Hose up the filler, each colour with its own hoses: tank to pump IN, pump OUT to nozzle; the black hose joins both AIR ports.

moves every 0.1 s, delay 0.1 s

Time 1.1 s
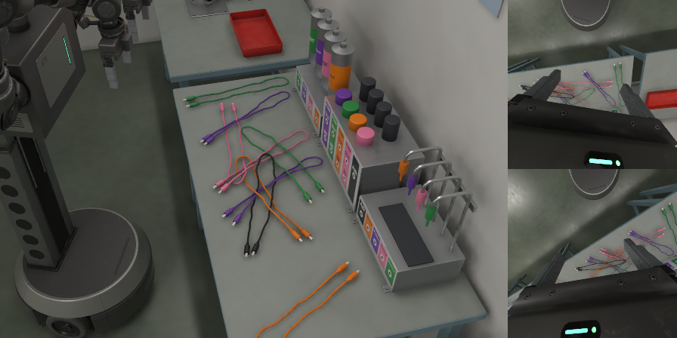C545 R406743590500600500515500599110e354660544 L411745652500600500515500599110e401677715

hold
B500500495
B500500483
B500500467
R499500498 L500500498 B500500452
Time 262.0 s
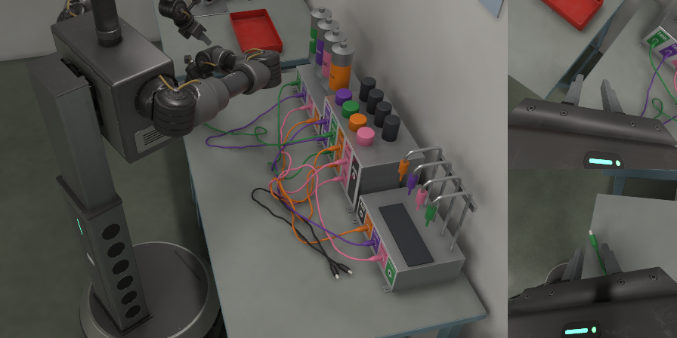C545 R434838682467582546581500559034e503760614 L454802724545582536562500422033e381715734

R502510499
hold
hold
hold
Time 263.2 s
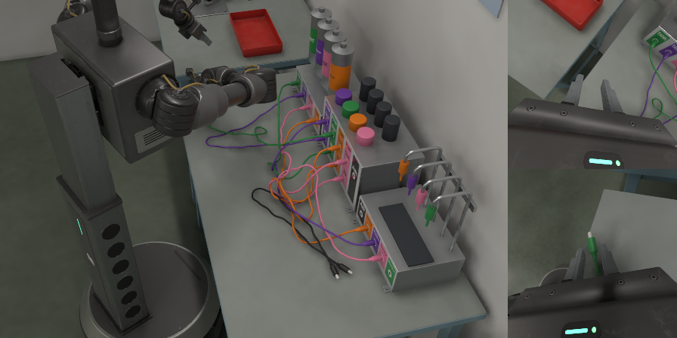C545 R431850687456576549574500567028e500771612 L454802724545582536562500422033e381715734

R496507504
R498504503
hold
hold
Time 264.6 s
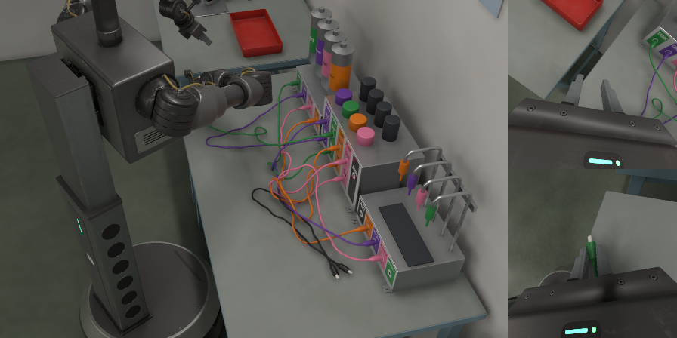C545 R430849689456575549574500567015e500771613 L454802724545582536562500422033e381715734

R520461484499504499500e529470490
R534462473499507499500e539472478
R545469464498509499500e544475468
R551474458498510499500e546474461
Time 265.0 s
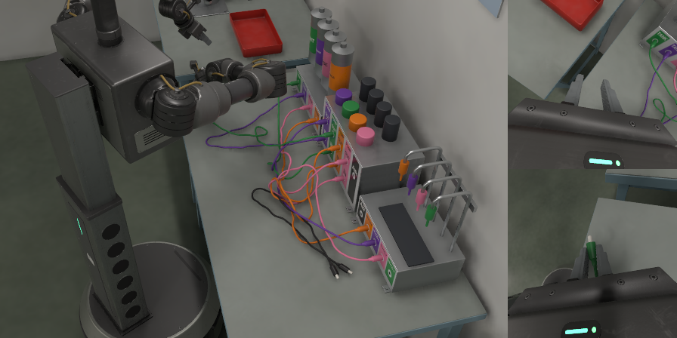C545 R442835679461576552580500560015e514760605 L454802724545582536562500422033e381715734

R552474458498510499500e542474458
R551475457497510499500e539474455
R551476457497511499500e535473453
R551479456498513499500e531475450
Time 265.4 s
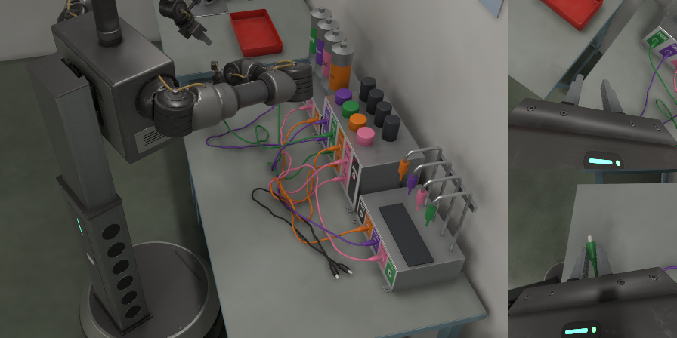C545 R460826664469578554587500550015e526752592 L454802724545582536562500422033e381715734

R551481455498514499500
R551484453497515499500
R551486451497517499500
R550489450497519499500e516481442
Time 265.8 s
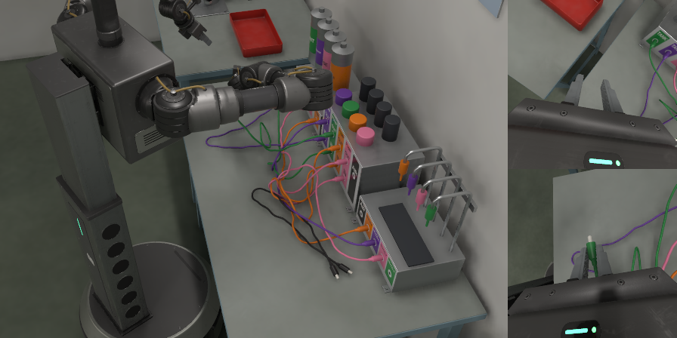C545 R480819646481580557595500532015e538742571 L454802724545582536562500422033e381715734

R549491450498520500500e512483439
R548493449498521500500
R548495448497522500500
R548496447497522500500
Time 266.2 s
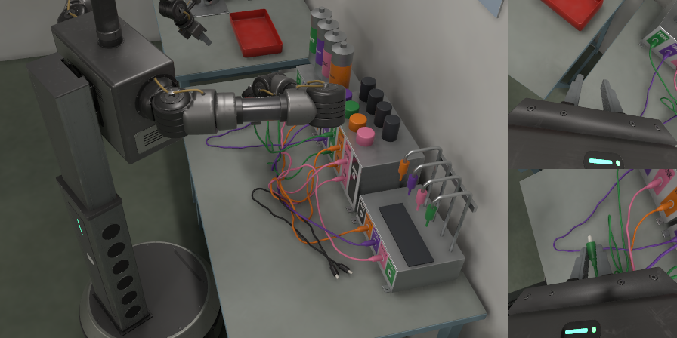C545 R499815626497581558600501504015e543736546 L454802724545582536562500422033e381715734

R547496447498522500500e495491436
R544497445498520500500
R540498442498519500500
R536499439498517500500
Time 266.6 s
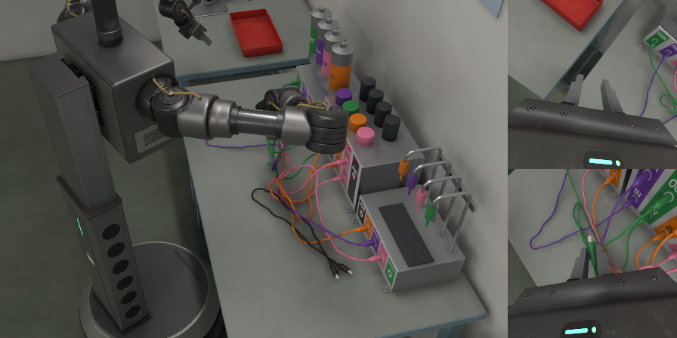C545 R520813601515583554596501472015e538733512 L454802724545582536562500422033e381715734

R531500437498516500500
R526501434499513500500
R522501433499511500500
R518502432500510500500
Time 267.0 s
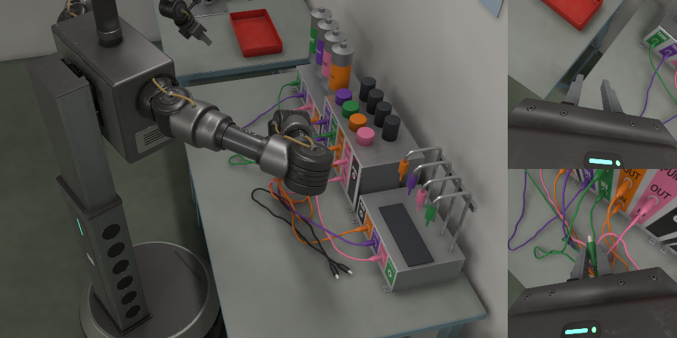C545 R530813578524584549590501456015e528736489 L454802724545582536562500422033e381715734

R516503432500510500500
R513504431499510500500e432518444
R511504430499510499500e429518452
R506506431500511499500e428518462
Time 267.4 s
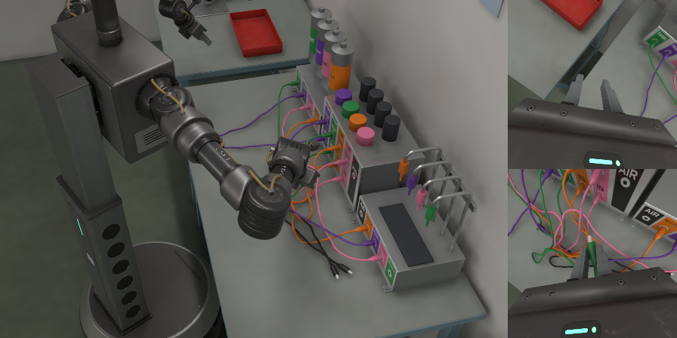C545 R536815548531584545582500443015e495743458 L454802724545582536562500422033e381715734

R502507429500512500500e428513469
R499507430500513500500e430511476
R496507431500513499500e433507483
R492508430500514499500e432508488
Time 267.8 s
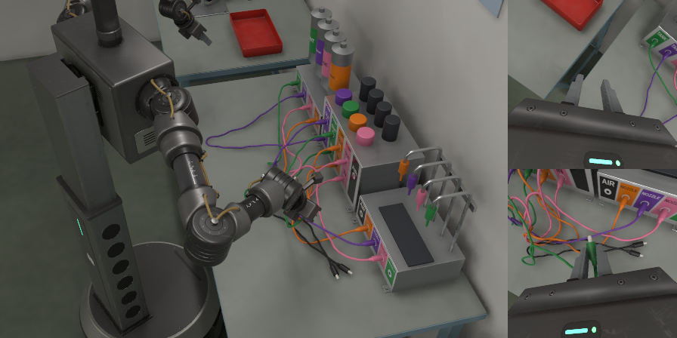C545 R536817523538583541573501431015e474747450 L454802724545582536562500422033e381715734

R490508430500514499500
R490509430500514499500
R492510431500514499500
R497511431500515499500e463504502
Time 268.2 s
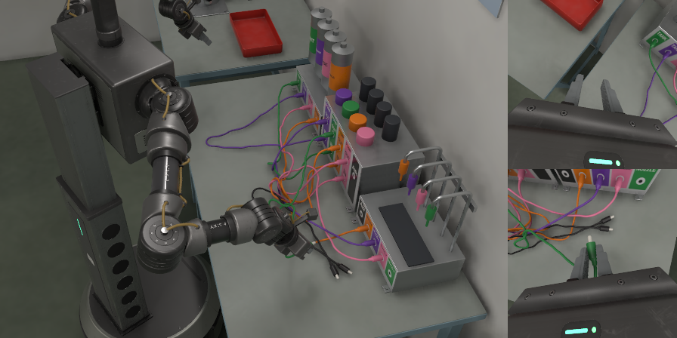C545 R533821495546582533558500419015e448749446 L454802724545582536562500422033e381715734

R503512431500516500500e477505502
R510514432499517500500e491508502
R518515436499517500500
R532516454499516500500
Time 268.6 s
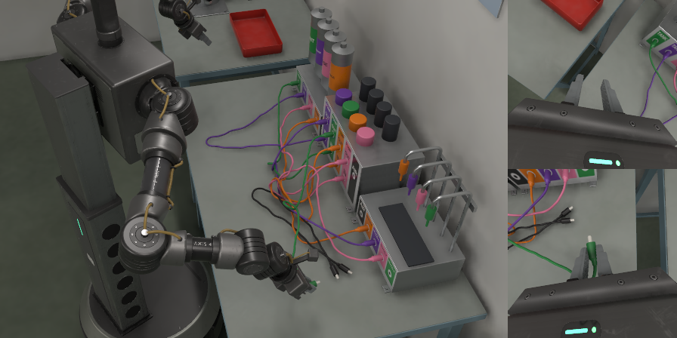C545 R536826465554582521536500407015e439752447 L454802724545582536562500422033e381715734

R546517478499514500500
R553513511499509500500e549516503
R552509536e551515506
R549507549499501500500e552510508
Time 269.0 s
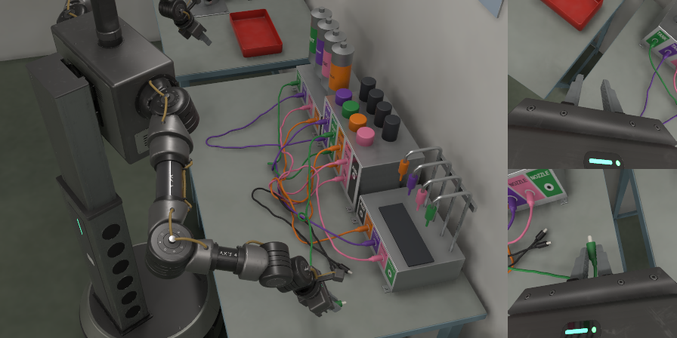C545 R552832463556582514523500403015e451756448 L454802724545582536562500422033e381715734

R546507551e555507511
R543511546e554505514
R541514540e551502516
R534517531e544501516
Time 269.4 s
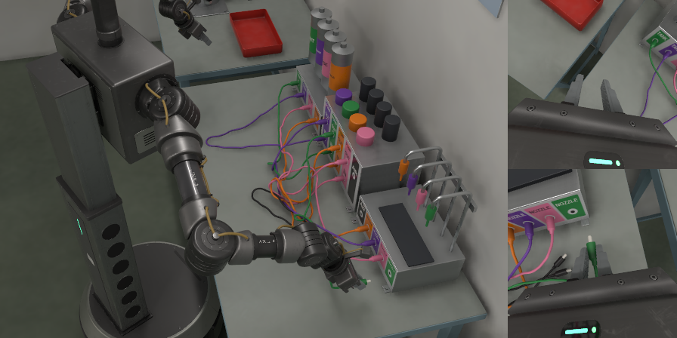C545 R573837483556582513523500403015e478760454 L454802724545582536562500422033e381715734

R526516520e532505514
R517511507500501499500e508530513
R509509505500500499500e492554517
R501508506501499500500e490547515
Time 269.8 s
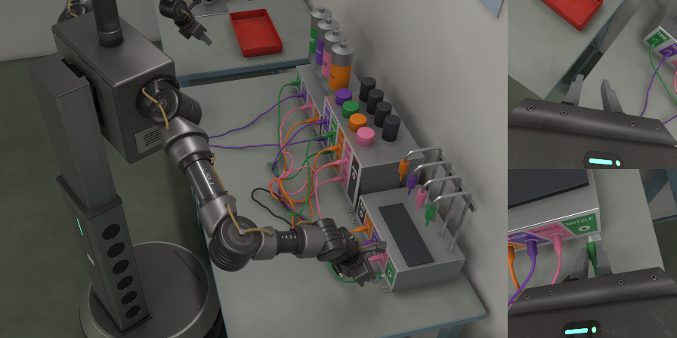C545 R581842488556582512522499402015e484770459 L454802724545582536562500422033e381715734

Re496522508
R500501501
hold
hold
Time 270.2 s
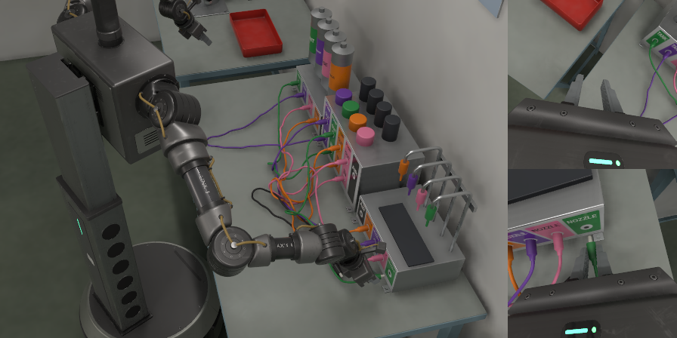C545 R581843490556582513523500403015e483776462 L454802724545582536562500422033e381715734

hold
hold
R503499502
R506498503
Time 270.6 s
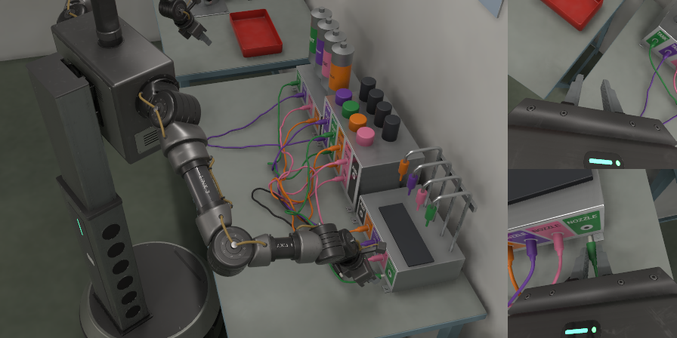C545 R581843490556582513523500403015e484776462 L454802724545582536562500422033e381715734

R508498503
R508499502
R509500502e507505506
R509500502e506511509
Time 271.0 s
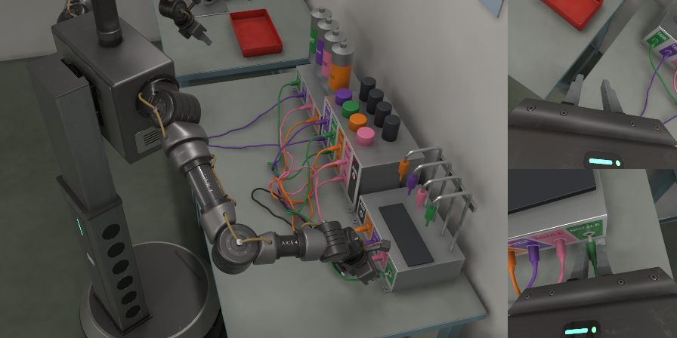C545 R584842491556582513523500403015e486775462 L454802724545582536562500422033e381715734

R509500503e506515511
R510500504e507515512
R510500504e505511509
hold
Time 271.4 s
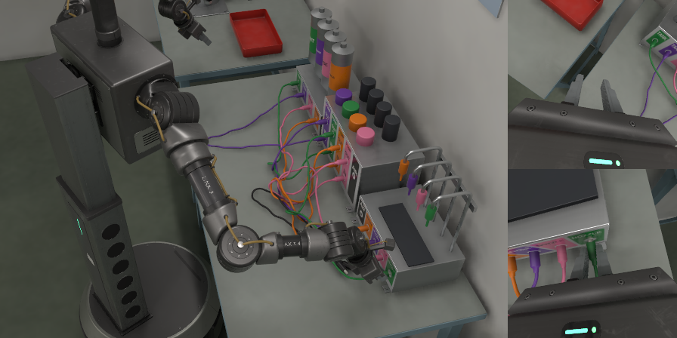C545 R586842491555582513523500403015e489781467 L454802723545582536562500422033e381715734

R506500503
R506500503 L501501501
hold
R509500504
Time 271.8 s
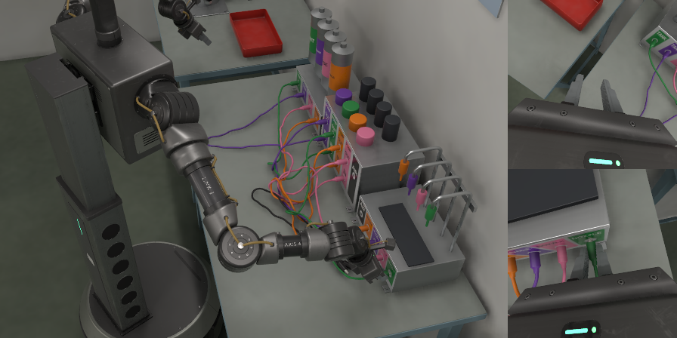C545 R586842492555583512522500403015e489781467 L453802723545582536562500422033e381715734

R513500506501500497500e503509507
R516500507e503513510
R518500508502499496500e504513511
R516500507e503509509
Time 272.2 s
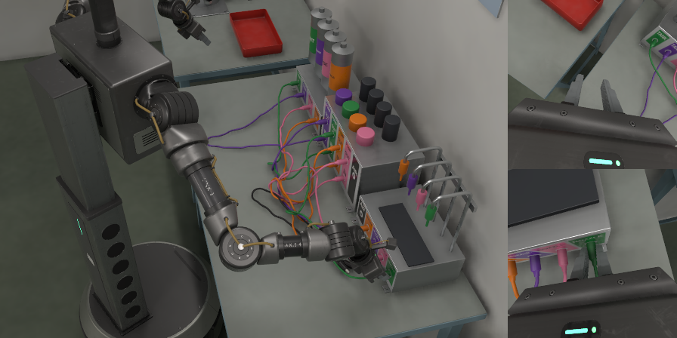C545 R587843492556582512522499402015e489783469 L453802723545582536562500422033e381715734

R517500507502499495500e502507506 L503501501
R514500505501500496500
R510499503501500498500
R505499501501500499500
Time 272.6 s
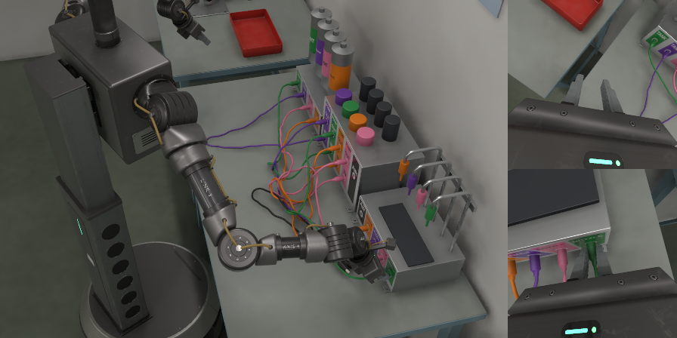C545 R587843492557582512522499403015e489785470 L453802723545582536562500422033e381715734

R501499499501500500500
R499499498 L502501501
R499499498
R499499498500500500500 L501500500
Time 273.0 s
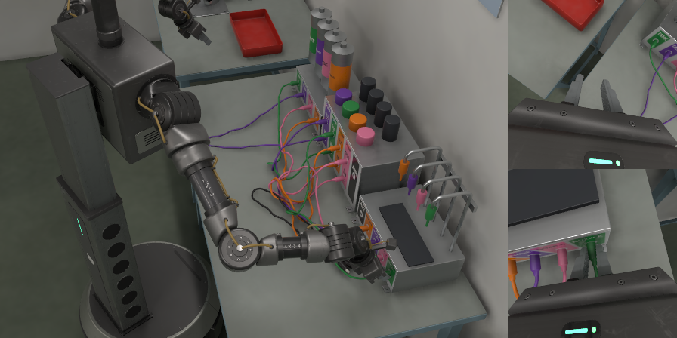C545 R587843492556582513523500403015e488784469 L453802724545582536563500422033e381715734

L501500499
R499499498 L501500499
R500500500500500500500 B500500500
hold
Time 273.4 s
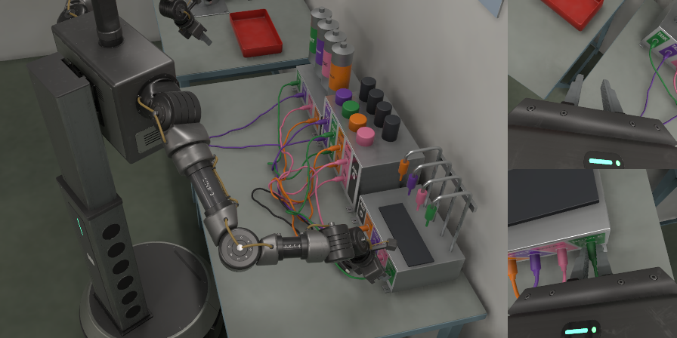C545 R588843492556582514523500403015e488784469 L454802724545582536562500422033e381715734

hold
hold
R499500499500500500515
L500500500
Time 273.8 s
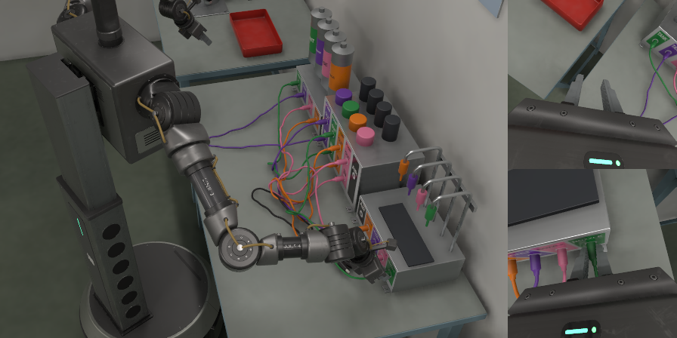C545 R588843492556582514523500403015e488784469 L454802724545582536563500422033e381715734

hold
R500499500
hold
R497495500
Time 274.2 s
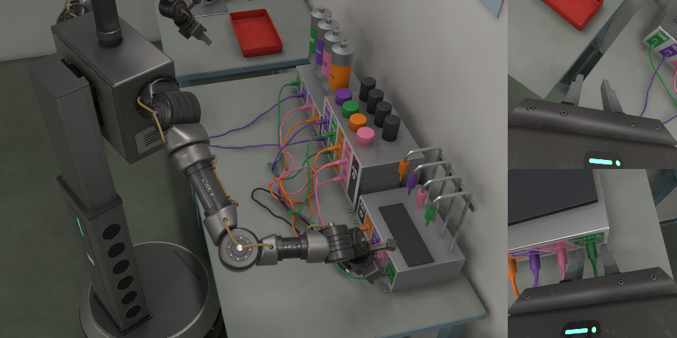C545 R587842492556582514523500403030e488784469 L454802724545582536563500422033e381715734

R492488499499500500500
R483476502
R475464508500500500504e486492488
R470457518e487492489
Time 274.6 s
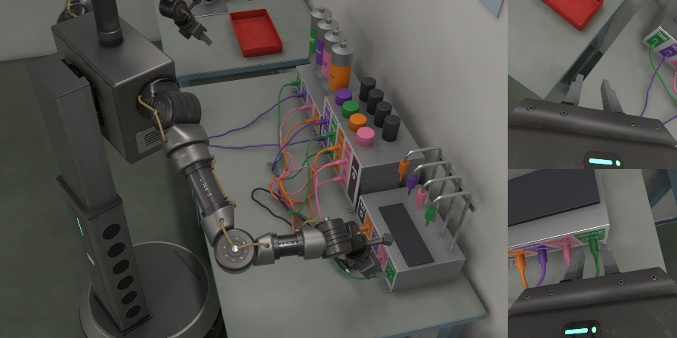C545 R583836492556582513523500403030e486782466 L454802724545582536563500422033e381715734

R468454526e493479486
R467456532e499459480
R465459536e504445478
R466466535500500501500e508448484
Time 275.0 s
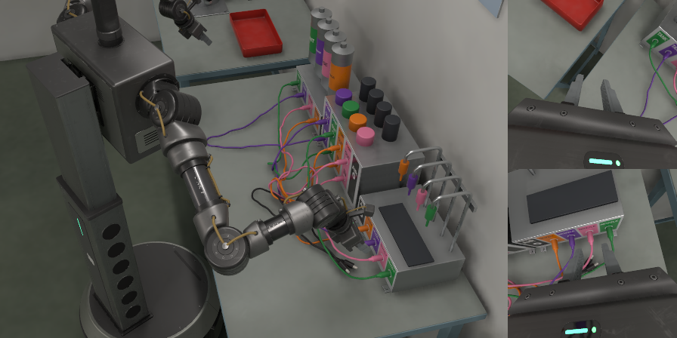C545 R570818502556582513523500403034e482774460 L454802724545582536563500422033e381715734

R469473531e511457492
R478482523e510469496
R486489515e508479499
R493495508
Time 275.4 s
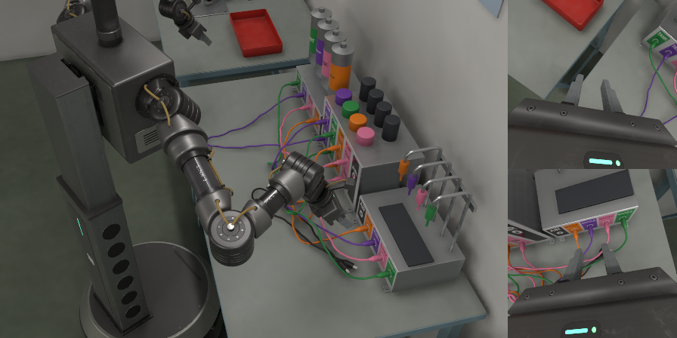C545 R559808513556582512522499403034e485756455 L454802724545582536563500422033e381715734

R497498503
hold
hold
hold
B500500494
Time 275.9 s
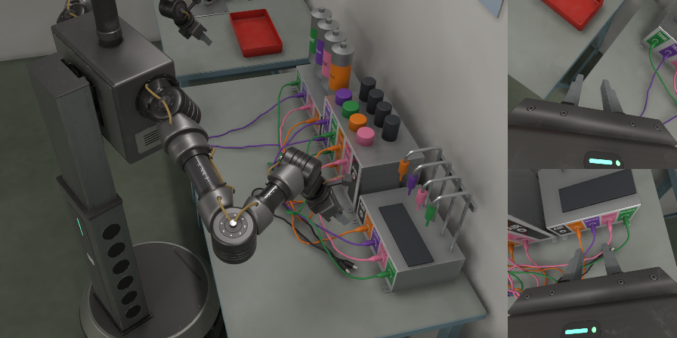C545 R558807515556582513523500403034e486754455 L454802724545582536563500422033e381715734

B500500481
R499500499 L501500499 B500500464
R499501497 B500500450
L502499498 B500500440
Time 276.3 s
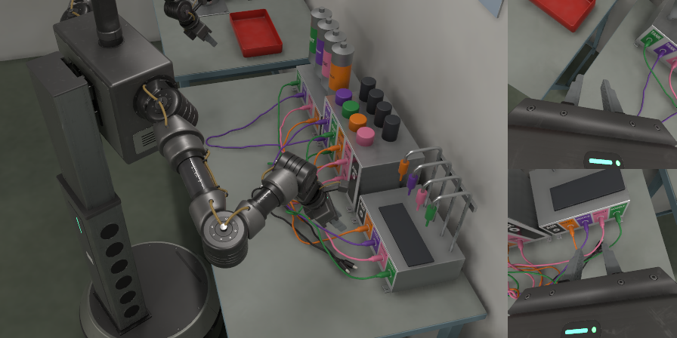C545 R554807506556582509517500401034e479754451 L461802721547582533558500419033e390715734

L501499499500501500500 B500500433
B500500430
R499499500 L500500500 B500500431
B500500437
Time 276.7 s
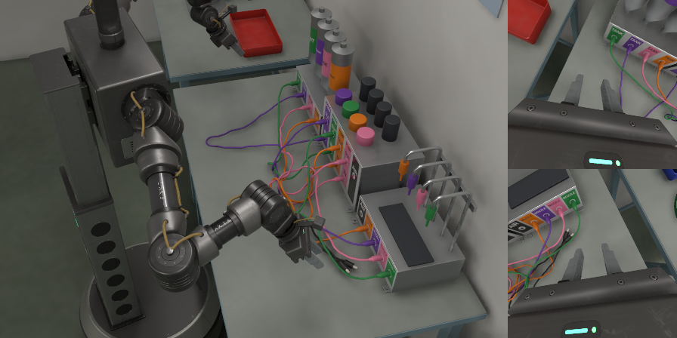C545 R536807475557582498497500400034e451754436 L488802704552582523540500408033e420715732

L500500500 B500500445
L499500501 B500500456
R501500501 B500500471
R501499502 B500500487
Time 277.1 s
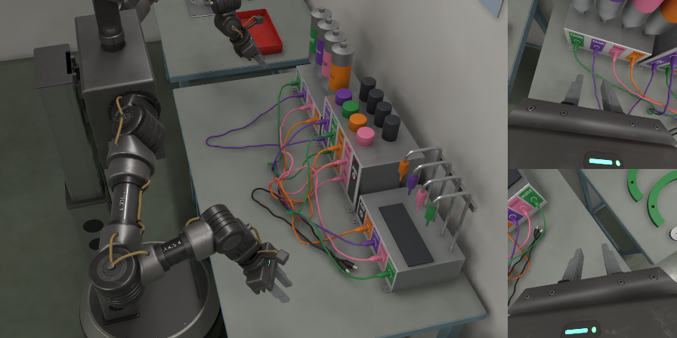C545 R516807452556582489480500402034e425754429 L508802686555582514524500403033e446715725

R501499503 L499500503500499500500
R501499502
hold
hold
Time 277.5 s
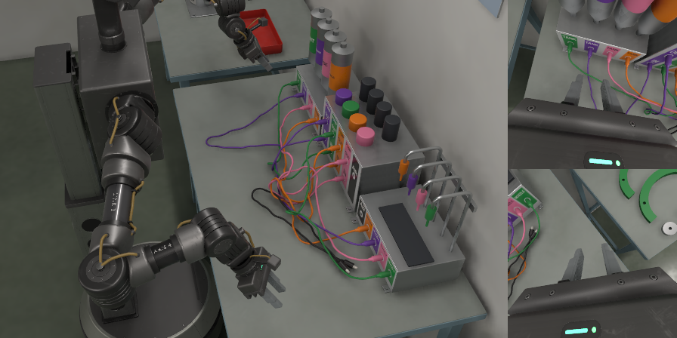C545 R513807450556582487478500402034e423754428 L510802684556582513523500403033e449715724

hold
hold
hold
R502501507500502501488e511489498
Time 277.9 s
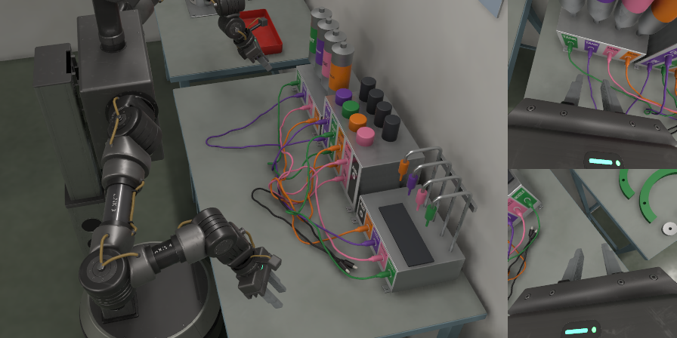C545 R513807450556582487478500402034e423753428 L510802684556582513523500403033e449715724

R505504516501505502500e526477497
R509508530501509504500e554467499
R513511543502512506500
R517513554503515508500
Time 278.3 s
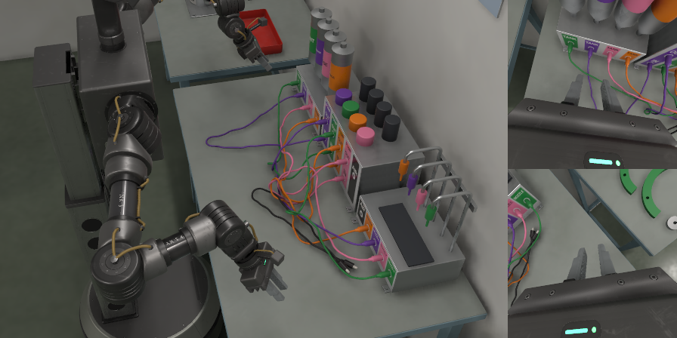C545 R515809458551584484470500405022e442742428 L510802684556582513523500403033e449715724

R518514559503517508500e615461541
R518515561504518508500e611466556
R518514560504519508500e596472565
R517515561505519508500e580477570
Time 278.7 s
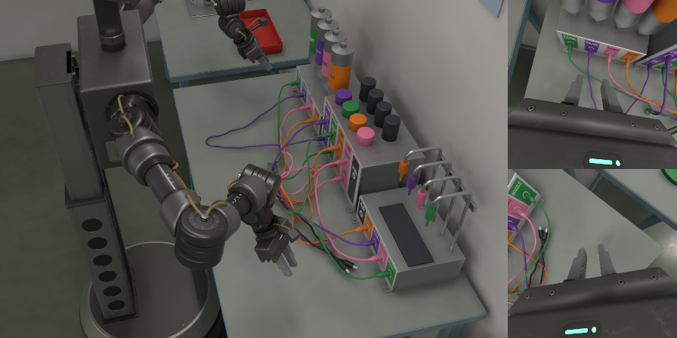C545 R523815481538590478449500414022e485729447 L510802684556582513523500403033e449715724

R517515561506518507500e565479572
R518514561506518506500
R518514562506518506500
R518516562507518506500
